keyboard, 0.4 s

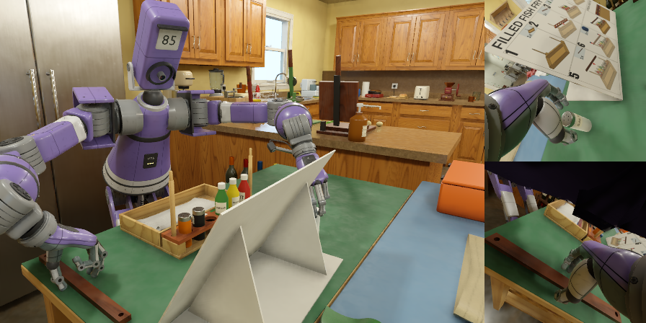R -336 403 576, 0 100 0, 62 -1 79, 45, tips 15 17 125, 23 76 125, 6 77 126, -10 40 66. L 191 335 791, 20 98 2, -12 0 99, 54, tips 15 -12 124, 24 -81 126, 7 -82 125, -10 -41 66. Base. Camera 424, 0 26 97, 100 -1 0

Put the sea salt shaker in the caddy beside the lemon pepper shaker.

R> d1 f5 w1 L> d2 f5 x1
